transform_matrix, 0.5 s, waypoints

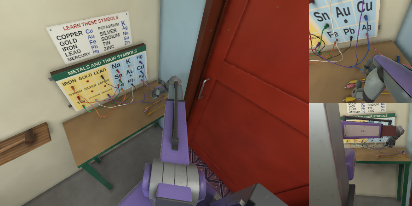R 545 -369 102, 7 70 -71, 84 -42 -33, 9, tips 18 28 104, 18 67 105, 6 36 87, -8 32 78, -18 32 70. Base. Camera 12 115 855, 48 -46 -74, -69 -72 0
matrix: 0.532 0.844 0.072 0.545 0.572 -0.421 0.704 -0.369 0.624 -0.334 -0.707 0.102; gripper: 0.009; thumb: 0.018 0.028 0.104; index: 0.018 0.067 0.105; middle: 0.006 0.036 0.087; ring: -0.008 0.032 0.078; little: -0.018 0.032 0.070
base: 0.000 0.000 0.000

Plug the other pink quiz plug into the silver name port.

matrix: 0.039 0.999 -0.015 0.532 0.900 -0.029 0.435 -0.347 0.434 -0.031 -0.900 0.058; index: 0.018 0.068 0.105; ring: -0.008 0.031 0.077; little: -0.018 0.033 0.071
